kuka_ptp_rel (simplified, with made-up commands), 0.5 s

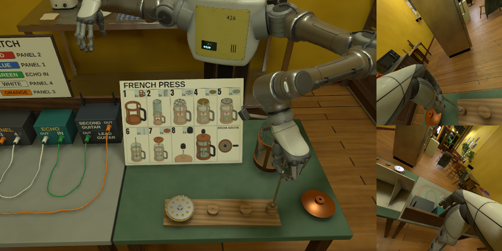R joints -9 88 50 123 -87 94 -150, 382 -412 325, 0 0 -100, 100 0 0, 104, tips 9 -10 133, 25 112 135, 7 113 135, -11 113 131. L joints 83 62 -69 88 -122 92 -93, 708 303 187, 2 2 -100, -70 -71 -3, 0, tips 18 -42 122, 20 -57 123, 7 -47 73, -11 -44 65. Torso joints 670. Base. Camera 1242 217 803, -71 -23 -67, -30 95 -2

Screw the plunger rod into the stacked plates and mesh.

R: PTP_REL {A1 -0.01, A2 -0.01, A3 -0.04, A4 -0.05, A5 -0.02, A6 -0.03, A7 -0.05}
L: PTP_REL {A1 4.09, A2 -1.89, A3 0.70, A4 -2.58, A5 1.59, A6 3.49, A7 -1.91}
L: SET_middle({middle_x 0.1, middle_y -0.6, middle_z -3.8})
L: SET_ring({ring_x 0.0, ring_y -1.2, ring_z -2.8})
